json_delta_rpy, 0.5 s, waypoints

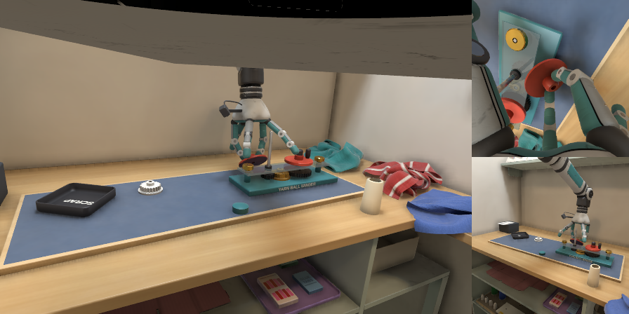R 740 71 77, -16 -7 -98, 96 -23 -14, 152, tips 0 -116 127, 17 -7 149, 69 95 129, -12 14 149, -112 -36 129. Camera -28 181 289, 96 -8 -27, -7 -100 5

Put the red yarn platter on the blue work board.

{"arm": {"position": {"x": 37.8, "y": 32.9, "z": 16.0}, "rotation": {"roll": 2.7, "pitch": -6.8, "yaw": -0.4}, "grip": 0.95, "thumb": {"thumb_x": 0.0, "thumb_y": -0.6, "thumb_z": -0.8}, "index": {"index_x": -2.0, "index_y": 1.2, "index_z": -0.7}, "middle": {"middle_x": 0.2, "middle_y": 0.9, "middle_z": -0.9}, "ring": {"ring_x": 1.9, "ring_y": -1.9, "ring_z": -1.5}, "little": {"little_x": -0.6, "little_y": -0.1, "little_z": -0.6}}}
